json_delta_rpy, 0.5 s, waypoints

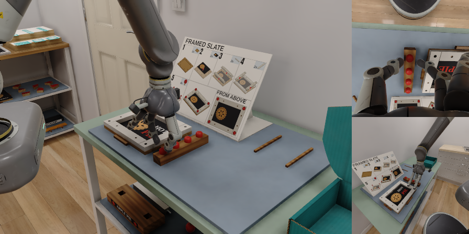R 466 163 80, -2 3 -100, -41 91 4, 32, tips 0 -29 176, 30 123 159, 0 27 178, -30 122 160. Base. Camera 298 -665 563, 22 87 -43, 96 -27 -4

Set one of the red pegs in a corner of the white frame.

{"arm": {"position": {"x": -0.1, "y": -0.1, "z": -18.8}, "thumb": {"thumb_x": 0.0, "thumb_y": 0.1, "thumb_z": 0.1}, "index": {"index_x": 0.0, "index_y": 1.7, "index_z": -1.6}, "middle": {"middle_x": 0.0, "middle_y": 0.4, "middle_z": 0.1}, "ring": {"ring_x": 0.0, "ring_y": 3.6, "ring_z": -3.5}}, "base": {"forward": 0.1, "left": 0.0, "turn_left": 0.0}}
